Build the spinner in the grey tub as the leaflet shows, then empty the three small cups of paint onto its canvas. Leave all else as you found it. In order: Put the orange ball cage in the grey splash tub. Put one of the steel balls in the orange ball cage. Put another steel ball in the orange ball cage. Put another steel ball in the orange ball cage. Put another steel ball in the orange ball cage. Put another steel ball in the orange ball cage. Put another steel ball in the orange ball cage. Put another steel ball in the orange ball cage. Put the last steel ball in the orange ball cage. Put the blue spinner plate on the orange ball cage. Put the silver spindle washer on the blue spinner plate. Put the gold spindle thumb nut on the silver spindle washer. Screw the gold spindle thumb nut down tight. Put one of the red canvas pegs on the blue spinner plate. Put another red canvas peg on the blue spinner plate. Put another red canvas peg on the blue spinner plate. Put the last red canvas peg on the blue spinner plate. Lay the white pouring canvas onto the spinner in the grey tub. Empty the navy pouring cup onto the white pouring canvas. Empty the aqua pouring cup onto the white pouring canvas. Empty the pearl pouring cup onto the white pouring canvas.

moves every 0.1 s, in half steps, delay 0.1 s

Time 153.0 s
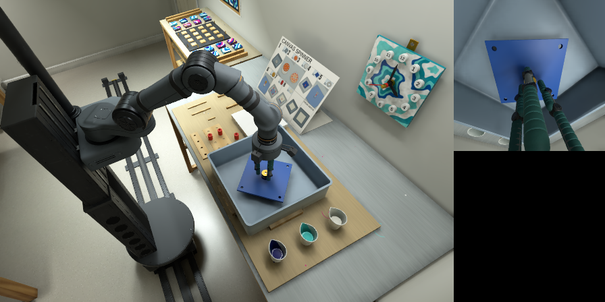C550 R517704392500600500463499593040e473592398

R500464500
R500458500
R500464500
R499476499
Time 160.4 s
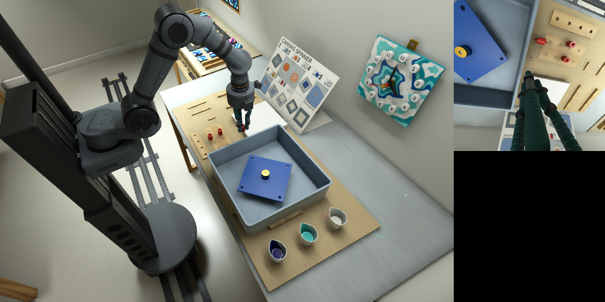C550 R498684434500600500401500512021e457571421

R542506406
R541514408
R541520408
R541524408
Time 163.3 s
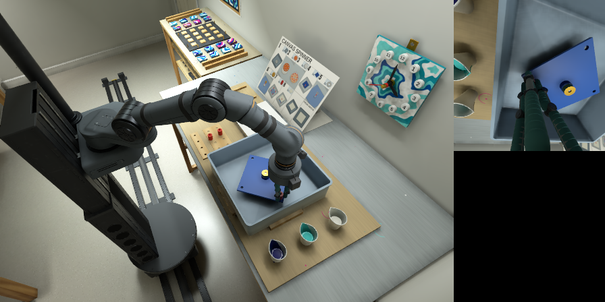C550 R528706368500600500401500512021e480601379

hold
R500502500500500500510
hold
hold
hold
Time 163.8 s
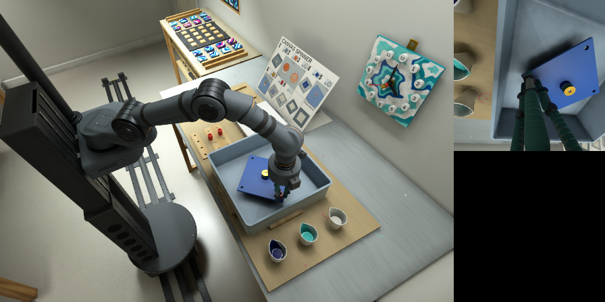C550 R528706368500600500401500512026e480601379

hold
hold
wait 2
R500482500
R500462503
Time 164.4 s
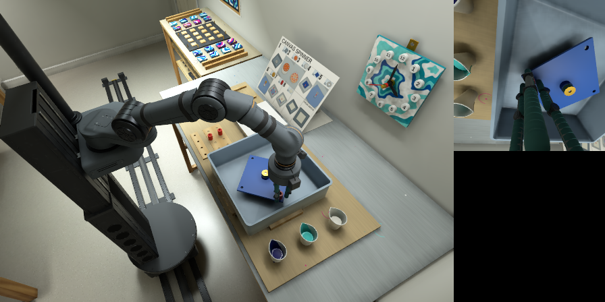C550 R528706368500600500401500512031e480601379

R495450510
R488450519
R472458544e475452520
R459468568501498501500
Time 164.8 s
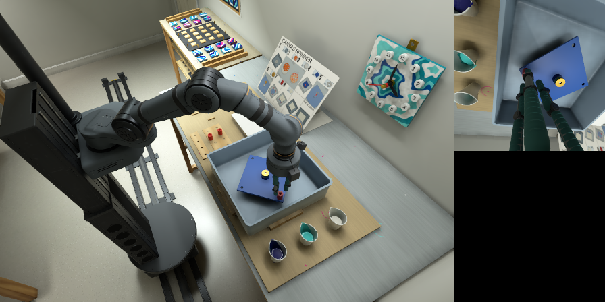C550 R527695371500600500401500512031e477594381

R448476581
R445482586500498500503
R445488592500496500503
R445490589
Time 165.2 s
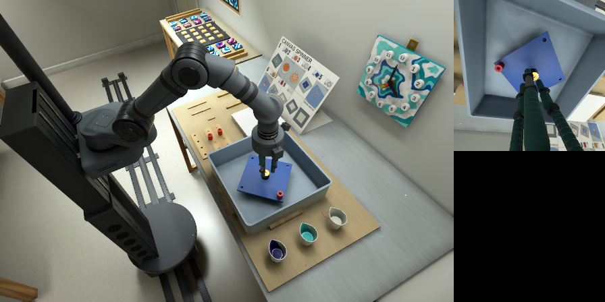C550 R516691389501600500401501510032e470582390

R445492589500498503500
R445494589
R445496589501498501500
R444496587501496501500
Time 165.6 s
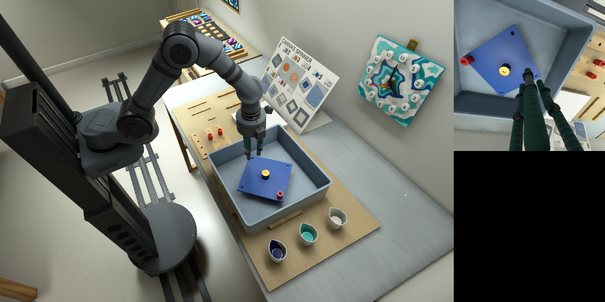C550 R504689408501600500400501509034e463574402

R444496587501498501503
R444496590501498501500
R445500589
R445502589500498503500
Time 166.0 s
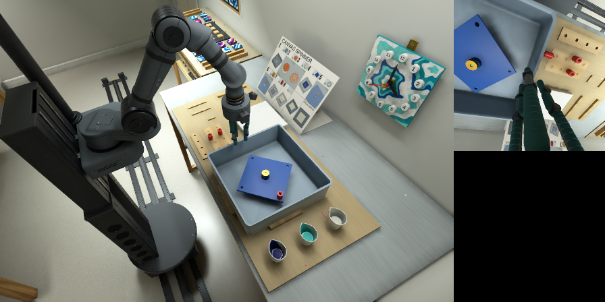C550 R492688427501600500400501507037e456570414

R445508589500498503500
R445512589501496501500e480500555
R445520586e484506557
R447528582e489512563
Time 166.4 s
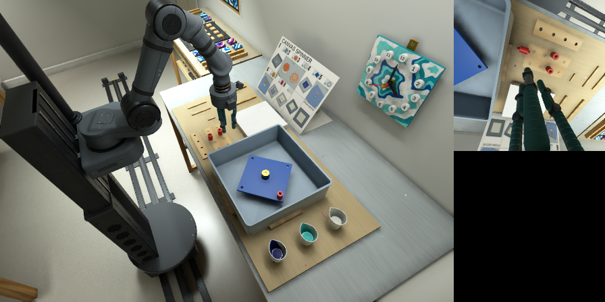C550 R480690446500600500400500505037e451568427

R455544572500498500500
R464554559
R480550534
R491538514
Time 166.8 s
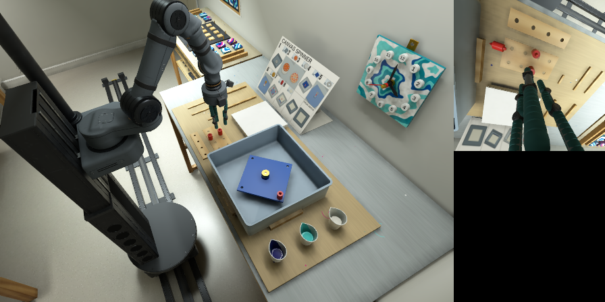C550 R471700461500600499400500504037e450573442

R499520501
R500506500
R500500500
hold
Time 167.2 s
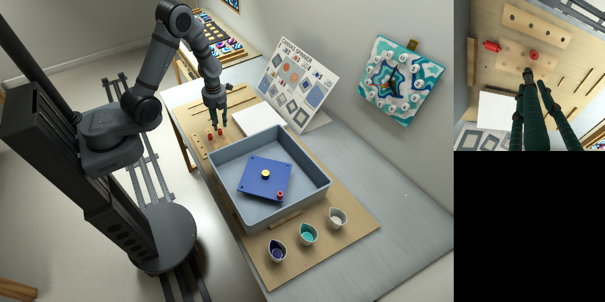C550 R470704462500600500400500504037e453576446

hold
R500514500501498501500
R499528499
R501536499
R501536499
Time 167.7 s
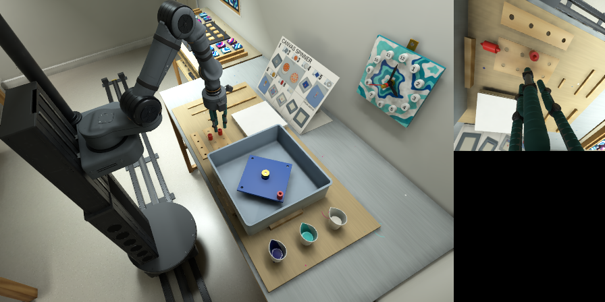C550 R470707461499600500400499503037e454578447

R500532500
R500526500
R500514500
R500504500
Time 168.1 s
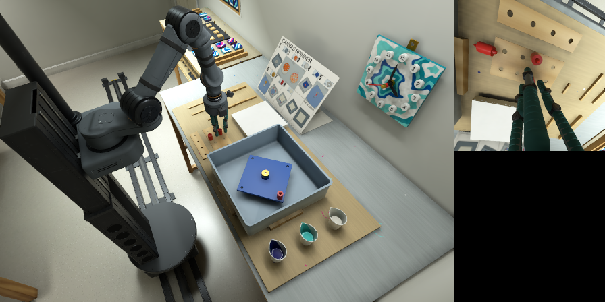C550 R470714461499600500400499503037e458584450

R500500500
hold
R500500500500500500477
hold
hold
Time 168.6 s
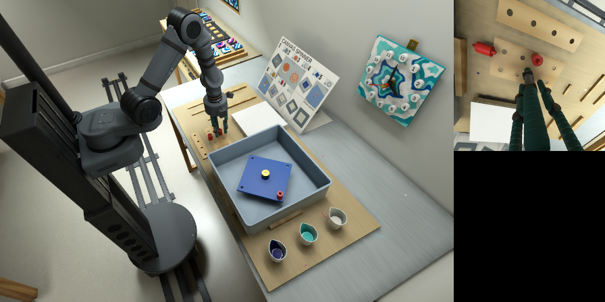C550 R470714461500600500400500503035e458584450

hold
hold
hold
hold
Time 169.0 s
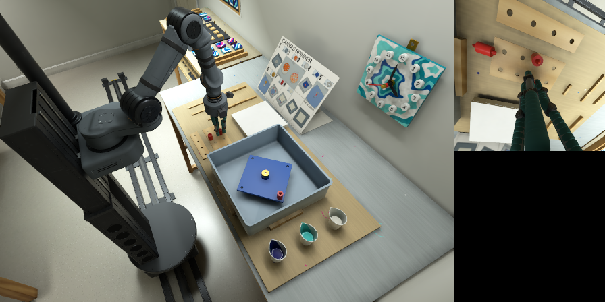C550 R470714461500600500400499503021e458584450

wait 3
R500482500
R500462500
R503438497
R507420493
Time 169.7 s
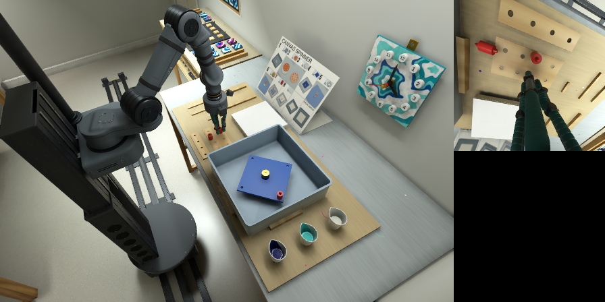C550 R470710461500600500400500503021e456581448

R518410484
R530410473
R546422462
R558436451
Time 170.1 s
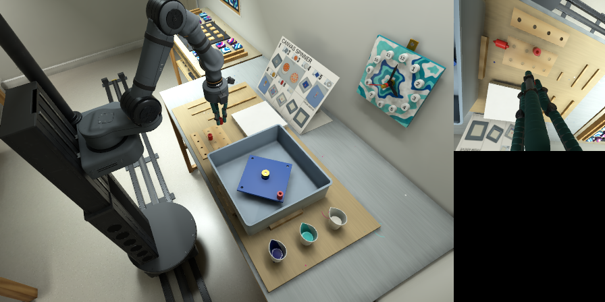C550 R474692458500600501400500503021e448569437

R570458443
R577476437
R580492434499500499500
R580502434
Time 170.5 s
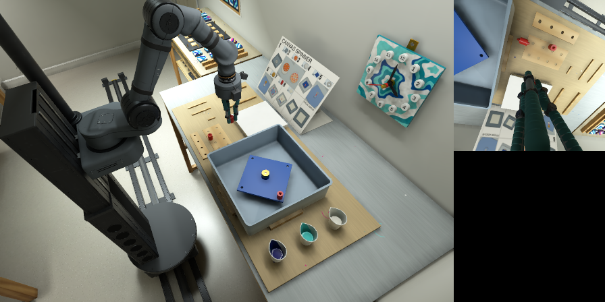C550 R488682447499600501400499503021e451568426

R579512435
R579518435
R579522435
R577524437
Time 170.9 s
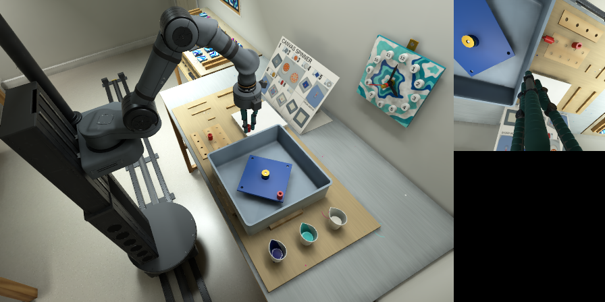C550 R505684433499600500400499503021e461574419

R577526437
R577526437
R577528437
R576530438
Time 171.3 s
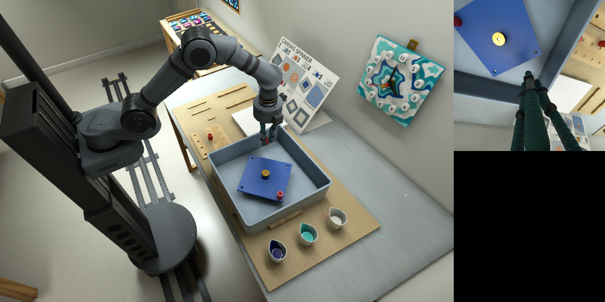C550 R522689419499600500400499503021e473585412

R571530442
R564530449
R548526463
R530522479
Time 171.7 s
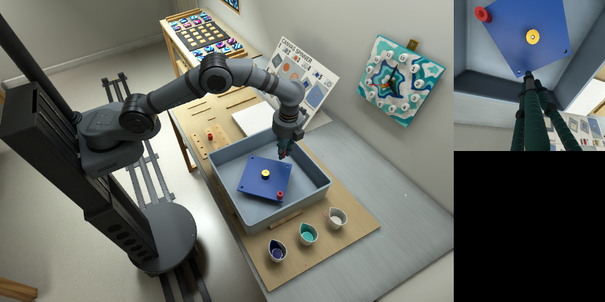C550 R537696406499600501400499503021e483600405

R515512492
R504504499
hold
hold
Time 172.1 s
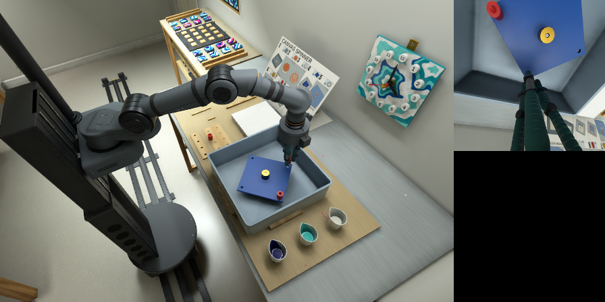C550 R541699403500600500400500503021e485606403

hold
R503514500
R503526500
R503526500
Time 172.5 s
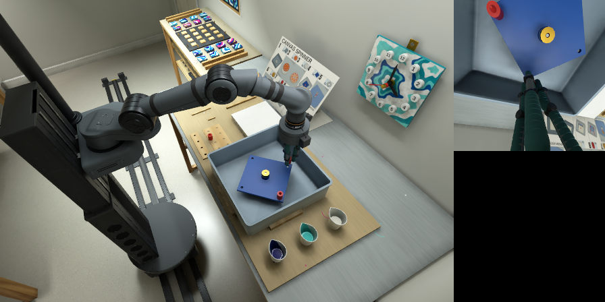C550 R541700403500600500400500503021e485607403

R501516501
R500512500
R500510500
R500510500
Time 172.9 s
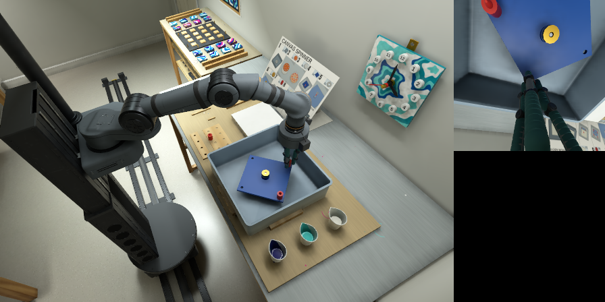C550 R541704403500600500400500503021e486610403

R500510500
R500506500
hold
hold
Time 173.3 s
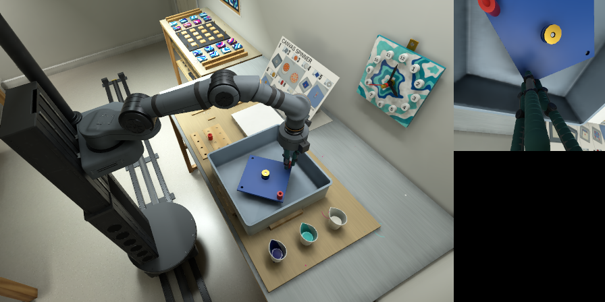C550 R541706403500600500400500503021e486611403

R500500500500500500510
hold
hold
hold
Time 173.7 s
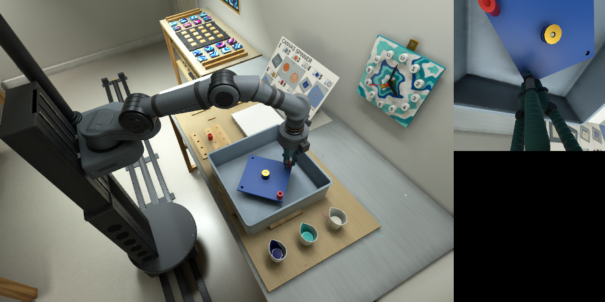C550 R541706403500600500400500503025e486611403

hold
hold
R500484500
R499464501
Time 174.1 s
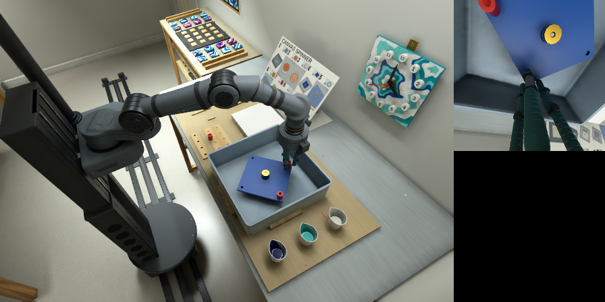C550 R541706403500600500400500503031e486611403

R493444504
R481436512
R459442526
R435454541e457416514
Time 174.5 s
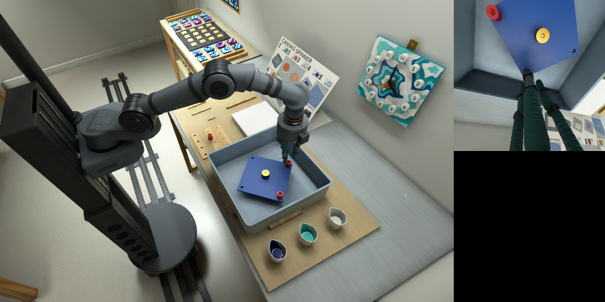C550 R539694405501600500400501503031e484602404

R419466550
R413476550500500503503
R412486554500500503500
R412492557500500503504
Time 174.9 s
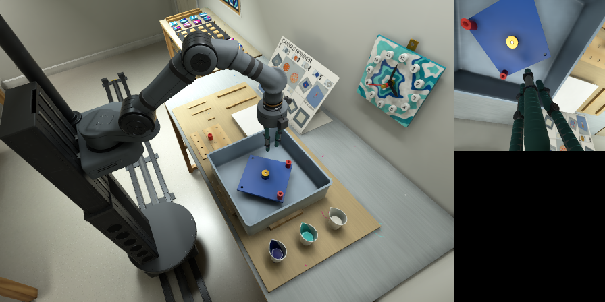C550 R521687416501600500400501503033e473584408

R410496556
R409498554
R410500556
R410502556
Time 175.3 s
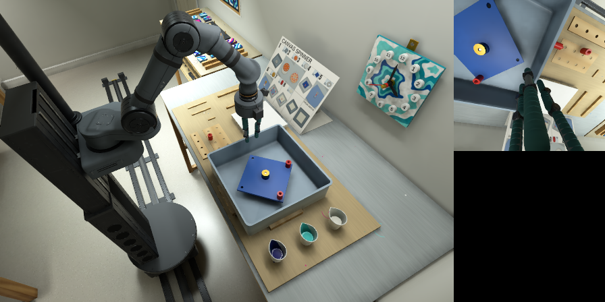C550 R502686428501600500400501503035e461574415

R412504554
R412506554
R412512554
R412516554
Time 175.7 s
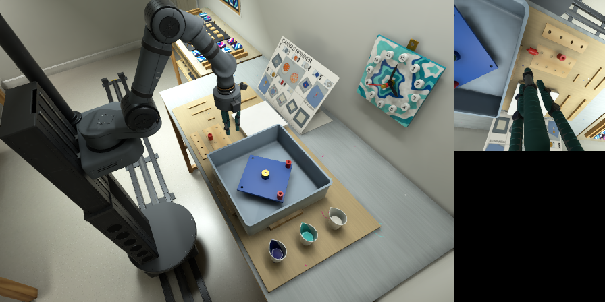C550 R483687439501600500400501503035e451568422

R415524554
R419534550
R429548544
R444556534e509530556
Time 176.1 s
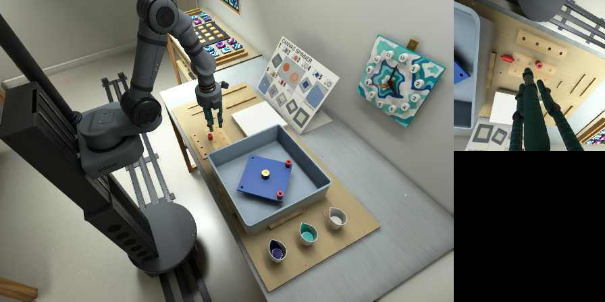C550 R465694450500600500400500503035e445566433

R466552519e515532538
R487540506e515530516
R499520501e511518506
R500506500
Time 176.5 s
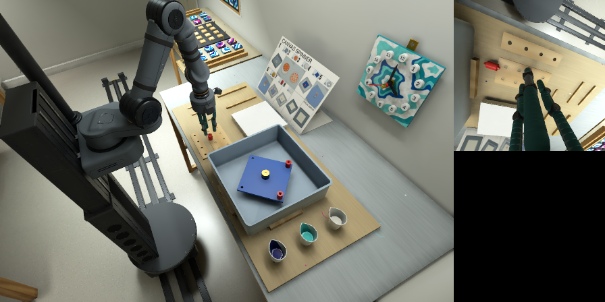C550 R459704454500600499400500503035e448573443

hold
hold
hold
R499512499
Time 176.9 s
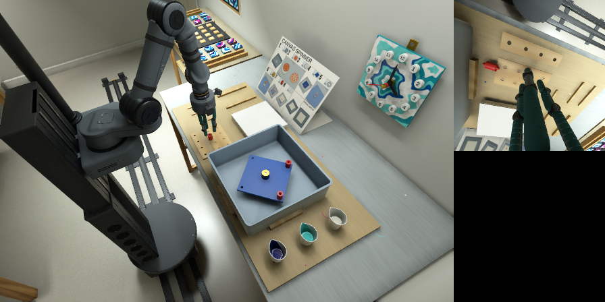C550 R459704454500600500400500503035e448573443

R497526500
R497536500
R500536500
R500532500
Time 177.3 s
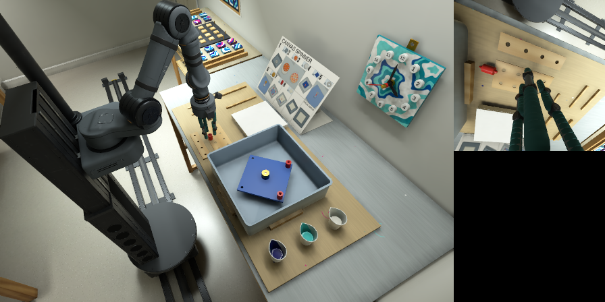C550 R458710454500600500400500503035e451577446

R500526500
R500516500
hold
hold
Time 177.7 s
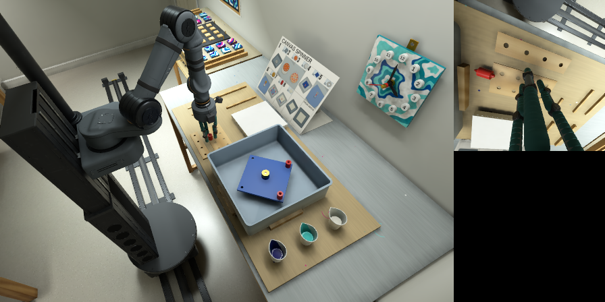C550 R458714454500600500400500503035e454582449

hold
R500500500500500500478
hold
hold
hold
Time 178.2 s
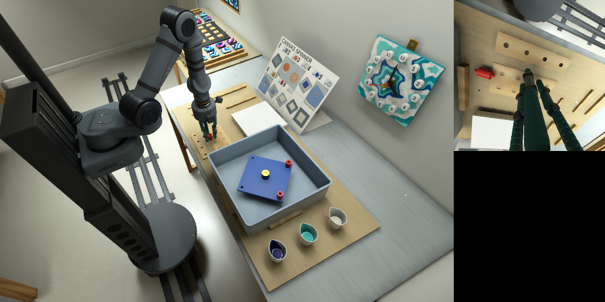C550 R458714454500600500400500503028e454582449

hold
hold
R500500500500500500492
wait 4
R501482499
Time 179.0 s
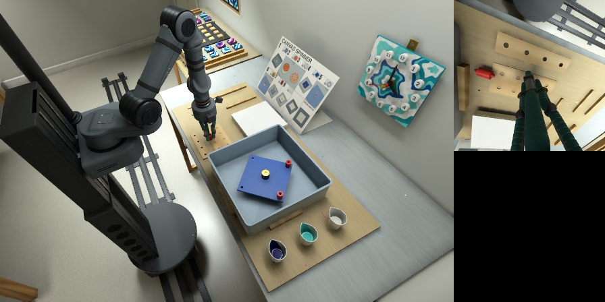C550 R458714454500600500400500503020e454582449

R501464499
R503464497
R500476497
R499482501
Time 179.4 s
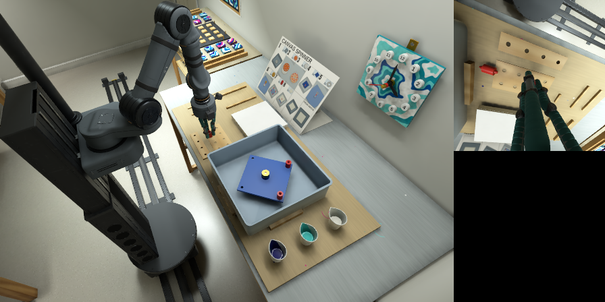C550 R459709454500600500400500503020e451577446

R500480500
R503480495e504476529
R503480492
R496478496497500500500
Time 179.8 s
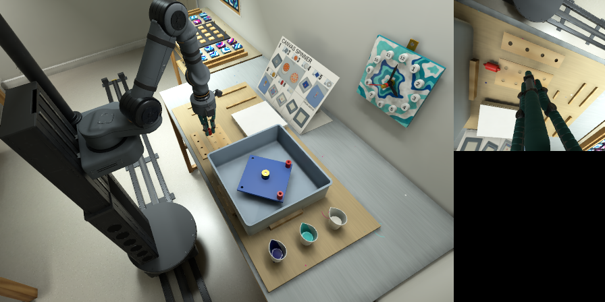C550 R460705453500600500400500503020e450574445

R495472497
R499470493
R513454475
R524436455
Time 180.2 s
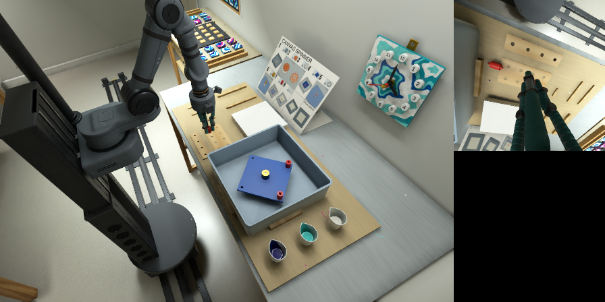C550 R459700452500600499400500503020e447569445

R531432435
R536442420
R543458413
R547472408
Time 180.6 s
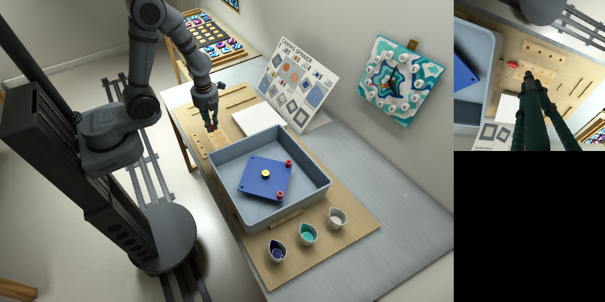C550 R465686440500600499400500502020e439561428

R548484407
R547490405
R545494404
R547500405
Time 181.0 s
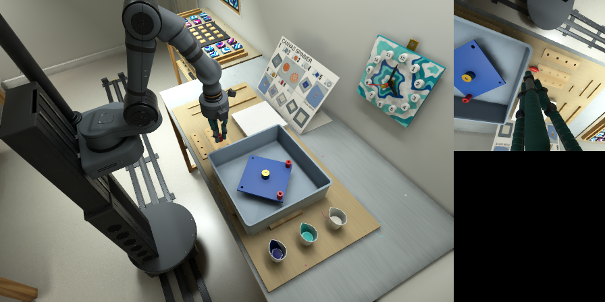C550 R475682420500600499400500502020e441561414

R545506406
R545510406
R547520408
R544530411
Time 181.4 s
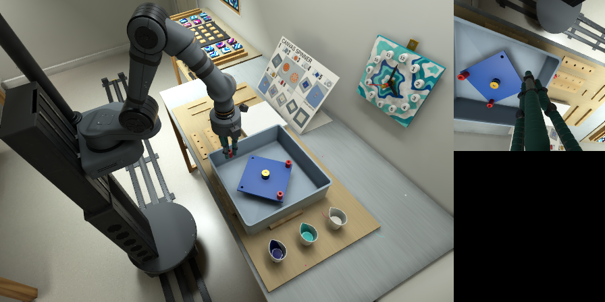C550 R485683399499600500400499502020e448564401

R537546424
R528558441
R516554464
R508542485
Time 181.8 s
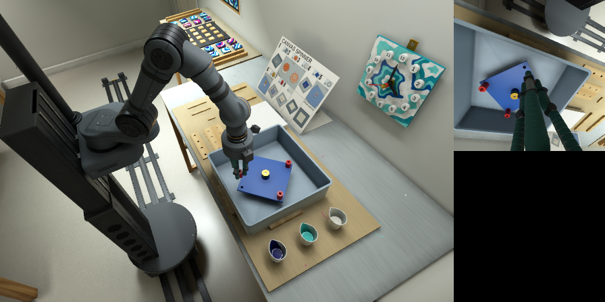C550 R493692383499600500400499503020e459571390

R503522497
hold
R500500503
hold
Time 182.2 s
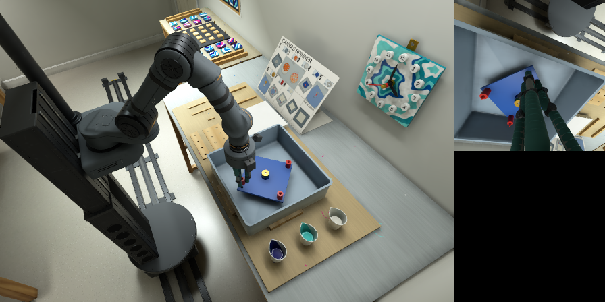C550 R494698381500600499400500502020e463575388

hold
R499512501
R494524502
R494528502
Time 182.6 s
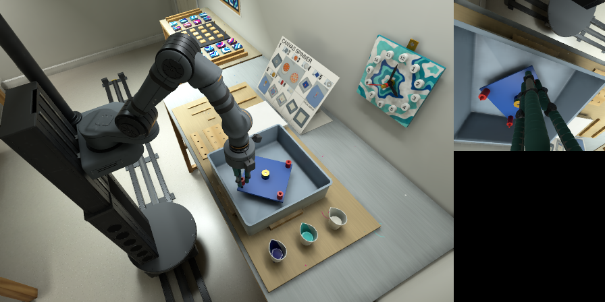C550 R494699381500600499400500503020e463575388

R496526501
R499518501
R500510500
R500508500
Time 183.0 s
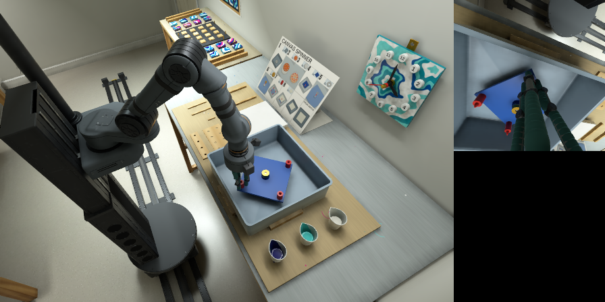C550 R493704381500600499400500503020e466578388

R500508500
R500508500
R500508500
hold
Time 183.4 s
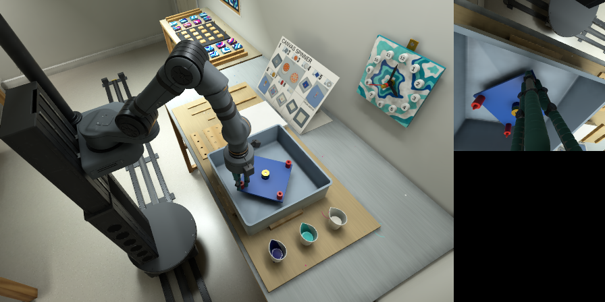C550 R493706381500600499400500503020e467579388

hold
hold
R500502500500500500510
hold
